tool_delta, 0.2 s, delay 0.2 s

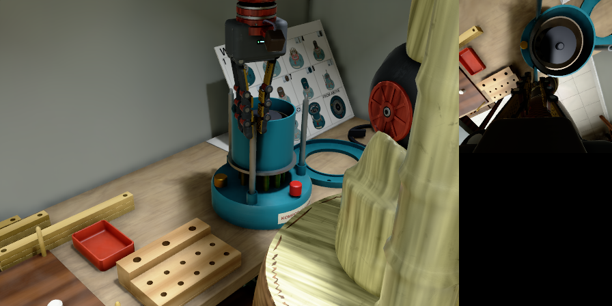R 41 341 767, 0 100 0, 94 0 34, 18. Camera 564, 0 46 89, 100 1 0

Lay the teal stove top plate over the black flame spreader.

R510512445500500501540
